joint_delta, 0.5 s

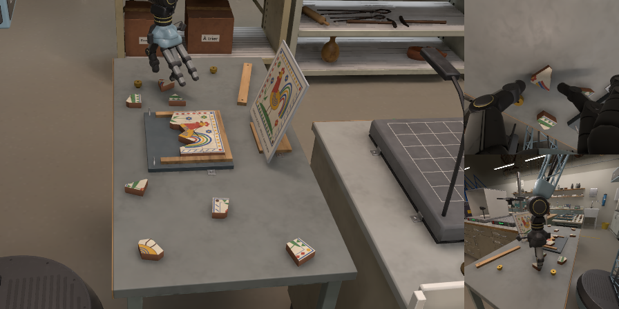R joints -51 79 -5 77 8 25 97, 559 526 64, 2 -3 -100, 57 -82 3, 63, tips 0 -44 176, 30 125 157, 0 42 178, -30 125 157. Torso joints 854. Base. Camera 350 -1277 1013, 21 79 -58, 98 -21 7

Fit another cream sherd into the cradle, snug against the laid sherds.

R500539499463503499500501t500500500i500500501m500500500r500500500 B500500500
